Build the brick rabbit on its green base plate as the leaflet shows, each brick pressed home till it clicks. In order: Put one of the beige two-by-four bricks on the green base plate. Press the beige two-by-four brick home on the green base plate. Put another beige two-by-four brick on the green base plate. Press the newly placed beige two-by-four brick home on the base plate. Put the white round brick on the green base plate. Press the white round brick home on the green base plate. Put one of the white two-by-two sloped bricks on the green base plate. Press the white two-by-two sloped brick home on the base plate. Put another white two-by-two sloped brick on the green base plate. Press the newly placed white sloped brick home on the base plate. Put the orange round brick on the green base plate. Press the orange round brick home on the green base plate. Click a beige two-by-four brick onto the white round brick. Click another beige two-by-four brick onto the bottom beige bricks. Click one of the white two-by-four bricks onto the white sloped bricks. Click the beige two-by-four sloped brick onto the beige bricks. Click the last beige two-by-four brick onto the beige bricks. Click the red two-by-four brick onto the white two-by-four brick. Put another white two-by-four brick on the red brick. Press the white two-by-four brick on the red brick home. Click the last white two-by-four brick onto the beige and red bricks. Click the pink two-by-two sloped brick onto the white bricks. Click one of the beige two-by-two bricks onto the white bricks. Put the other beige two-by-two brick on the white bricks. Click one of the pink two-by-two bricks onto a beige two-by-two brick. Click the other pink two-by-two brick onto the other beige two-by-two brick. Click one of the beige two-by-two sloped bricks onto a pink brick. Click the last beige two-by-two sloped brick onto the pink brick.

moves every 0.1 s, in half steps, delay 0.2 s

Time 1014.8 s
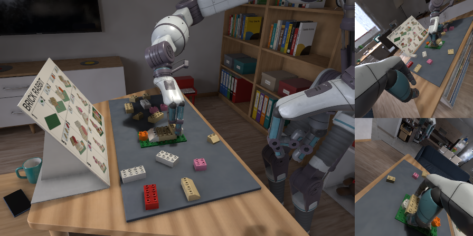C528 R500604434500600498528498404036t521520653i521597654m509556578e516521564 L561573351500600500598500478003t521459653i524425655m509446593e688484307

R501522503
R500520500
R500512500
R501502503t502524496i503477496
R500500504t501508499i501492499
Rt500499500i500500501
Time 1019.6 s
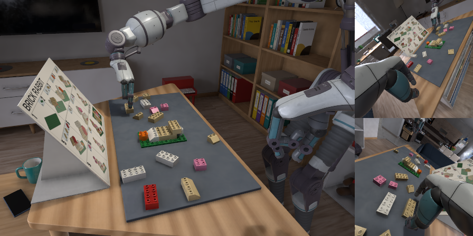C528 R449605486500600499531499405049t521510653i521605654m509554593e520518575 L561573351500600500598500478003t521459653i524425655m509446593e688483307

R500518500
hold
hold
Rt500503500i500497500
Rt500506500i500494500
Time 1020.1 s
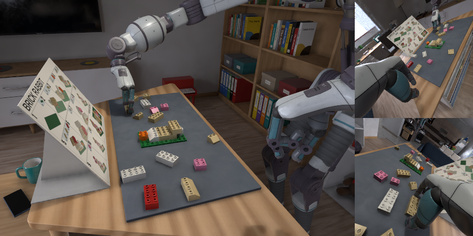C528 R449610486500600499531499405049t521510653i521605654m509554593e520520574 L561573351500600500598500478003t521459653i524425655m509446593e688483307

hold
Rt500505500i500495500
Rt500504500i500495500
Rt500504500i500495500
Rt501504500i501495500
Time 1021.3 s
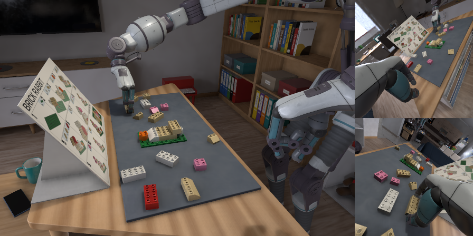C528 R449610486500600499531499405036t521519653i521596654m509554588e520520574 L561573351500600500598500478003t521459653i524425655m509446593e688483307

hold
Rm500500496
R500492500
R502478497m500501497
R510464487e498480512
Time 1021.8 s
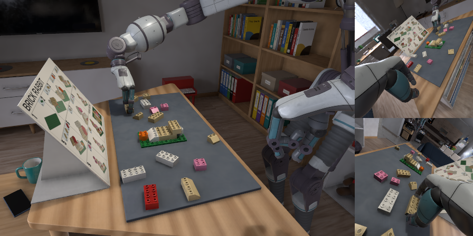C528 R449610486500600499531499405036t521519653i521596654m509554582e520520574 L561573351500600500598500478003t521459653i524425655m509446593e688483307

R522458473500502500500e497476514
R537462454e499480511
R551470437e498488503
R561480424e497494498
R565488420498502499500e495500493
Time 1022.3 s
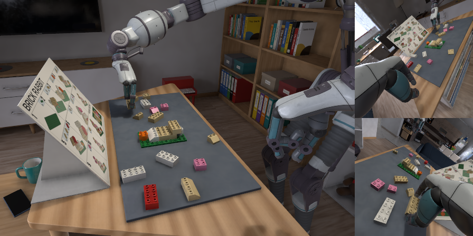C528 R455601479500600499530499405036t521519653i521596654m509555579e520516577 L561573351500600500598500478003t521459653i524425655m509446593e688483307

R565490415e493500487
R567490416498502499500e490500481
R568490414e489502475
R567490416500502500500e488502473
R565490420e487502470
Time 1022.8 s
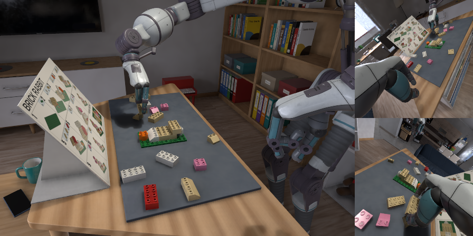C528 R469598460500600499529499404036t521519653i521596654m509555579e518515574 L561573351500600500598500478003t521459653i524425655m509446593e688484307

R564492421498502499500e486502467
R556492428
R550496439
R539500451
R529504464500502500500
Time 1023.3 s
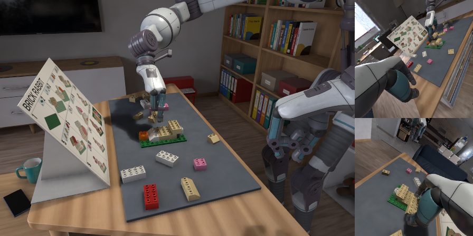C528 R487596439500600499528499404036t521519653i521596654m509555579e514516564 L561573351500600500598500478003t521459653i524425655m509446593e688484307

R520504477
hold
hold
hold
hold
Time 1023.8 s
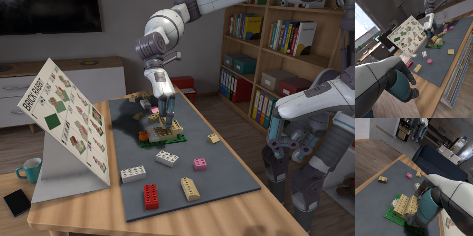C528 R492597432500600499527499404036t521519653i521596654m509555579e513517561 L561573351500600500598500478003t521459653i524425655m509446593e688484307

R498514499498498499500
R498526499
R500530500500498500500e499508493
R500522500
R501514498
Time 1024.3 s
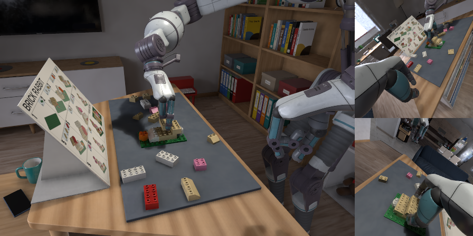C528 R492600432501600498528498404036t521519653i521596654m509555579e514519560 L561573351500600500598500478003t521459653i524425655m509446593e688484307

R504510497
R504504497
R503504502
R502504505
R500504509
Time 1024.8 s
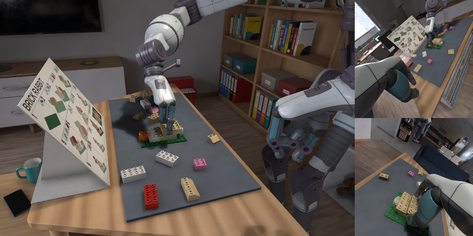C528 R492602431500600499528499404036t521519653i521596654m509555579e514519560 L561573351500600500598500478003t521459653i524425655m509446593e688484307

R501504503
R502504497
R503504499t504531493m500501499
R500504504
hold
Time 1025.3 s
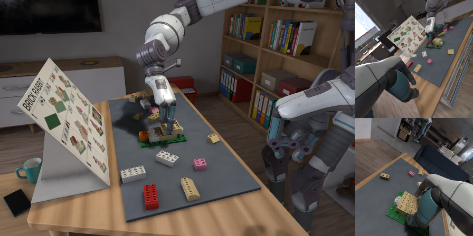C528 R493603432500600499528499404036t521519653i521596654m509555579e514520560 L561573351500600500598500478003t521459653i524425655m509446593e688484307

R500504500
R500510500
R500514500
R500518500
R500522500
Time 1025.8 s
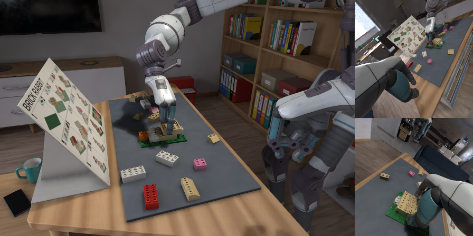C528 R493603432500600498528498404037t521519653i521596654m509556578e514520560 L561573351500600500598500478003t521459653i524425655m509446593e688484307

R499522502
R499522502
hold
hold
R501522503
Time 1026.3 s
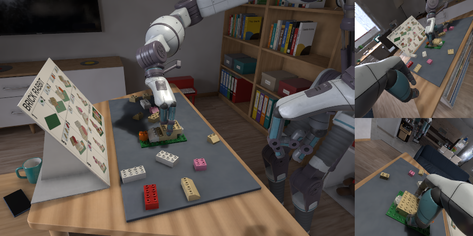C528 R493604432500600498528498404037t521519653i521596654m509556578e514521560 L561573351500600500598500478003t521459653i524425655m509446593e688484307

R499526502
R499528502
hold
R501526503
R503524504
R503514504
R501502503t502524496i503477496
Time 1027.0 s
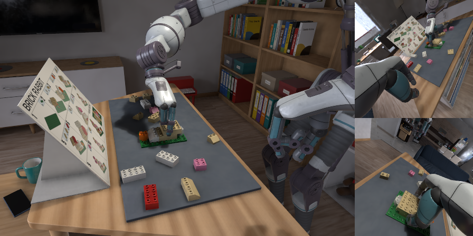C528 R493604432500600498528498404037t521518652i521595654m509556578e514521560 L562573351500600500598500478003t521459653i524425655m509446593e688484307

R499502502t501508499i501492499
R499502502t500499500i500499500
Ri500501500
Rt500499500
hold
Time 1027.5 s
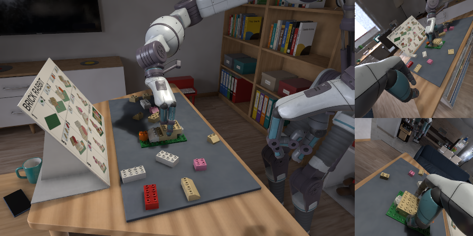C528 R493604432500600498528498404040t521517652i521597654m509556578e514521560 L561573351500600500598500478003t521459653i524425655m509446593e688484307

Rt500497500i500501500
Rt500493500i500506500m500499504
Rt500494500i500508500m500498508
Rt500497500i500506500m500498509
Ri500501501m500500509
Rt500501501
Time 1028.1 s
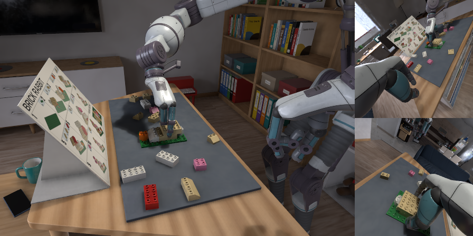C528 R493604432500600499528498404049t521511652i521605654m509554584e514521560 L561573351500600500598500478003t521459653i524425655m509446593e688484307

Ri500499500m500501504
Rm500500502
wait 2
R500486500e496486503
R502470497500498500500
R501456482500490500500
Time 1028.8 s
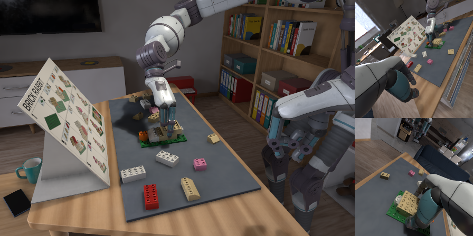C528 R493604432500600499528498404048t521511653i521605654m509554592e514521560 L561573351500600500598500478003t521459653i524425655m509446593e688484307

R505460462500478500500t500499500i500501500
R506474432500460500500
R508496408500446500500e476514375
R511516398501440498500e481520350
R510524400502442501500e490518346
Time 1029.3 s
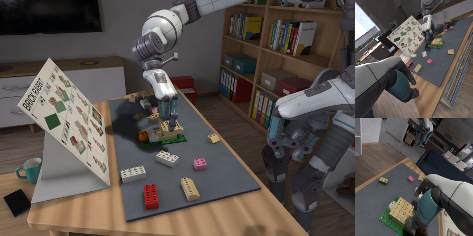C528 R494595423500600498547498412049t521511653i521605654m509554592e510520546 L561573351500600500598500478003t521459653i524425655m509446593e688484307

R511526415502448501500e498518359
R509520427502456501500e504512377
R505514446502468501500e507506405
R503510461500478500500e507502430
R502506480500488500500
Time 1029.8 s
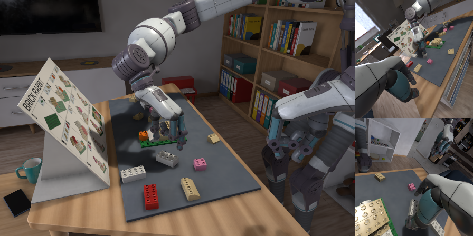C528 R495600402501600499579498439049t521511653i521606654m509554592e509523517 L561573351500600500598500478003t521459653i524425655m509446593e688484307

hold
hold
hold
hold
R497514498
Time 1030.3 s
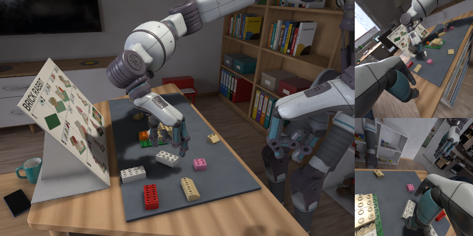C528 R496601397502600499585498448049t521511653i521606654m509554592e510523508 L561573351500600500598500478003t521459653i524425655m509446593e688484307

R495528497499498502500
R497536498
R500534500
R500526500
R502518501
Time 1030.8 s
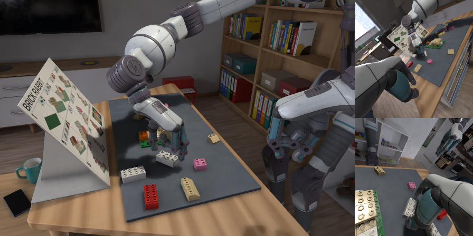C528 R495606397501600499586499448049t521511653i521606654m509554592e511526506 L561573351500600500598500478003t521459653i524425655m509446593e688484307

hold
hold
hold
Rt500503500i500496500
Rt500504500i500494500
hold
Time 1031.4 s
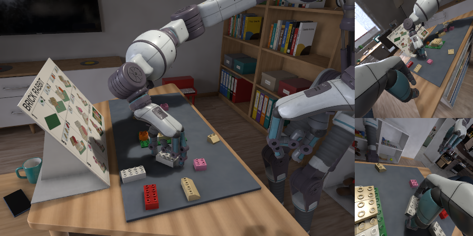C528 R495610397501600499586499448049t521511653i521606654m509554592e512528506 L561573351500600500598500478003t521459653i524425655m509446593e688484307

Rt500504500i500495500
Rt500504500i500495500
Ri500495500
Rt500499500i500499500
Rt501511499i502489499m500500499
Rt502523497i503478497m500499496
Rt502532494i504471494
Rm500500496
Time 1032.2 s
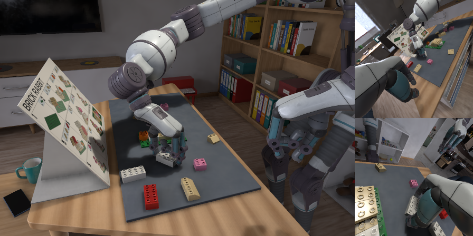C528 R495610397501600499586499448039t521516653i521596654m509554592e512528506 L561573351500600500598500478003t521459653i524425655m509446593e688484307

Rt502533493i504469493m500500496
Rt503532494m500500496
Rm500500496
hold
R500498500m500500496
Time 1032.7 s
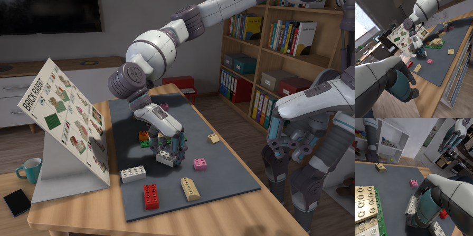C528 R495610397501600499586499448036t521518653i521595654m509554586e512528506 L561573351500600500598500478003t521459653i524425655m509446593e688484307

R499486502500502500500
R496472507500506500500
R491462525500516500500m500501498e485476547
R484460546500528500500e483474580
R474454568500542500500e483474612
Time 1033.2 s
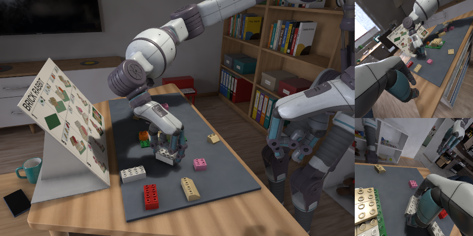C528 R495607397501600499585499447036t521518653i521595654m509554581e511527507 L561573351500600500598500478003t521459653i524425655m509446593e688484307

R471454580501550498500e489476631
R468458587499556497500e497474638
R470466586498556499500e506474634
R472482578498552499500e513478617
R477496565498544499500
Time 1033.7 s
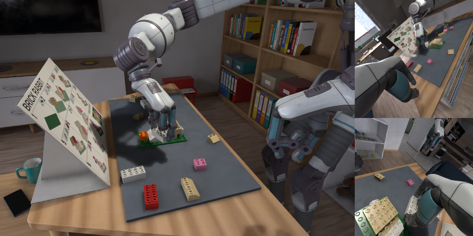C528 R489596416500600499556499417037t521518653i521595654m509555579e508518541 L561573351500600500598500478003t521459653i524425655m509446593e688483307

R482510549500532500500
R487514532500522500500
R494512515
hold
hold
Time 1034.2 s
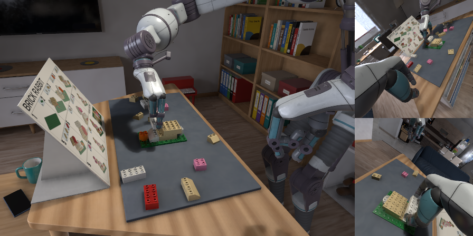C528 R484595429500600499529499404037t521518653i521595654m509555579e511516555 L561573351500600500598500478003t521459653i524425655m509446593e688484307

R500500500
hold
R500508500
R503522499
R504530500
R502528501
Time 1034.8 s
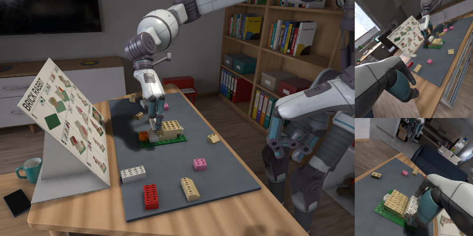C528 R484597429500600499528499404037t521518653i521595654m509555579e512517556 L561573351500600500598500478003t521459653i524425655m509446593e688484307

R500518500
R504512497
R506506497
R505504498
R503502502
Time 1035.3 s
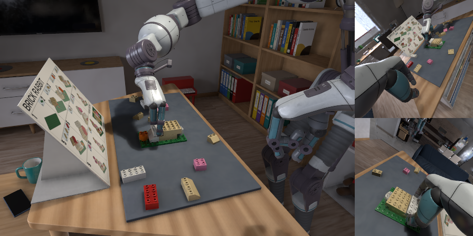C528 R485603429500600499528499404037t521518653i521595654m509555579e512520555 L561573351500600500598500478003t521459653i524425655m509446593e688484307

R501504507
hold
R502504501
hold
R501504503e499494502
